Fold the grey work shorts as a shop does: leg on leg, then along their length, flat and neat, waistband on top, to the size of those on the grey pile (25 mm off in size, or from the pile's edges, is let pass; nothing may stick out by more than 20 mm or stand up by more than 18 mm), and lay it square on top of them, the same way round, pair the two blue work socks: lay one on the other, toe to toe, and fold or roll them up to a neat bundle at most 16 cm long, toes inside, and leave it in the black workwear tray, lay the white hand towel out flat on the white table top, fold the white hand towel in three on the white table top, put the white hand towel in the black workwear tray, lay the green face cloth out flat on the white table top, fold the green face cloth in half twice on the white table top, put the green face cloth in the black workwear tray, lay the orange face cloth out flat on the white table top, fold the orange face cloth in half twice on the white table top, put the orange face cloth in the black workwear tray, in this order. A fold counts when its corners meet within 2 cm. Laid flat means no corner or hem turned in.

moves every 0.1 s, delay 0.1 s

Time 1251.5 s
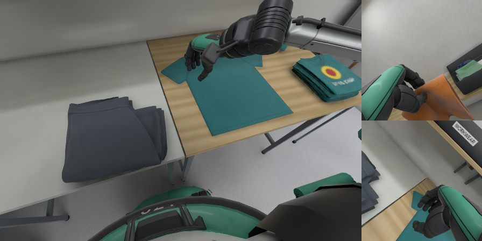C562 R507573343490599513439483577030t515524625i521569625m504569626r487570621l472572609e610535294 L431479327476579556532561428005t515458622i522438626m504439626r487445623l472444609e387509259 E483556

hold
hold
hold
hold
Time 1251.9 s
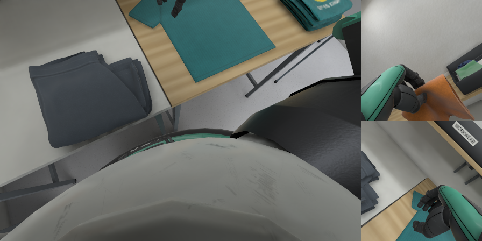C574 R494571347488599512430483569030t515524625i521569625m504569626r487570621l472572609e601533312 L420476321469579553540561432005t515458622i522438626m504439626r487445623l472444609e385507249 E475569

hold
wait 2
B497496499
B491489498
B487484497
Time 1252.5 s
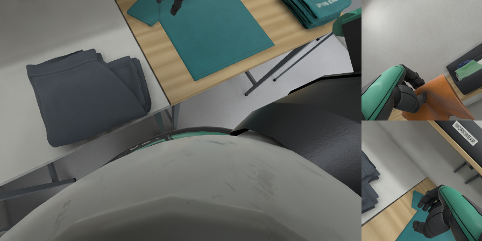C574 R494571347488599512430483569030t515524625i521569625m504569626r487570621l472572609e602533312 L419477321469579553541561432005t515458622i522438626m504439626r487445623l472444609e386507248 E475569

B487484496
B492490497
B498492498
B501485498
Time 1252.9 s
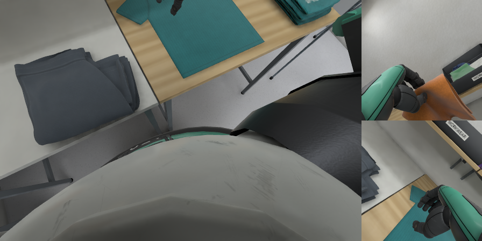C574 R493571348487598512430482569030t515524625i521569625m504569626r487570621l472572609e599533313 L420475321468578553540562433005t515458622i522438626m504439626r487445623l472444609e383507249 E475569

B502473496
B503461493
B503452491
B503448490
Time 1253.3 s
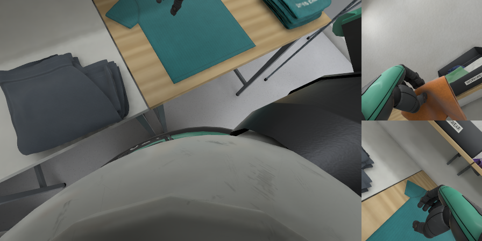C574 R493571348488599512430483569030t515524625i521569625m504569626r487570621l472572609e599533311 L419476321469579553541561432005t515458622i522438626m504439626r487445623l472444609e384507247 E475569

B504448491
B504453492
B503461493
B502471494
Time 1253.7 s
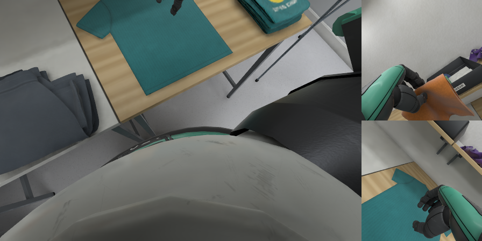C575 R493571347488599512430483569030t515524625i521569625m504569626r487570621l472572609e599533311 L420476321468579553541561432005t515458622i522438626m504439626r487445623l472444609e383507247 E475569

B502483497
hold
hold
hold
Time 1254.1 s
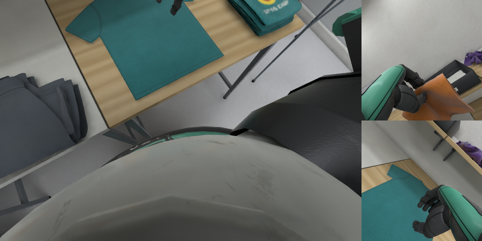C575 R493571347488599512430483569030t515524625i521569625m504569626r487570621l472572609e601533312 L420476321468579553541561432005t515458622i522438626m504439626r487445623l472444609e385507248 E475569

hold
hold
hold
E505491
